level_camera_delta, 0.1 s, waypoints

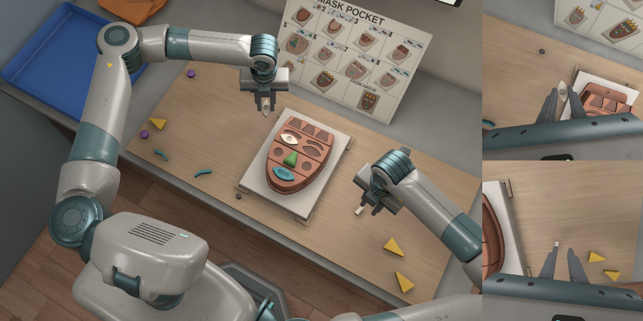R 255 1180 361, 0 100 -1, 71 0 -71, 25. L -16 1155 668, 0 100 0, 100 0 -5, 26. Base. Camera 1264, -7 92 39, 100 8 0

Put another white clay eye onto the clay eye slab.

R500500500500500500500 L562454430500440501494 B500500500
